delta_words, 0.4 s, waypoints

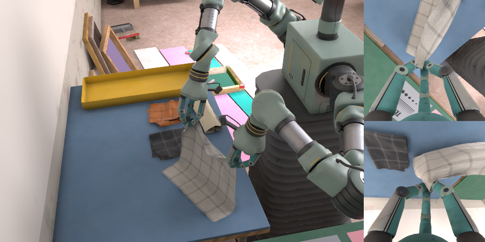R -22 763 962, -26 94 -23, -5 -26 -97, 0, tips 0 -2 145, 10 4 150, -3 7 147. L 119 775 771, -28 95 14, 7 -13 99, 0, tips 0 5 148, 9 -6 149, -6 -3 147. Base. Camera 961, -3 62 78, 100 5 0

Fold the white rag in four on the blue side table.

R right 22 down 32 away 18 ccw 2 tipright 2 open 16t500512492i473486481m519483484 L right 21 down 30 away 17 tipaway 1 ccw 2 tipright 3 open 18t500480488i475515483m520512485 B500500500
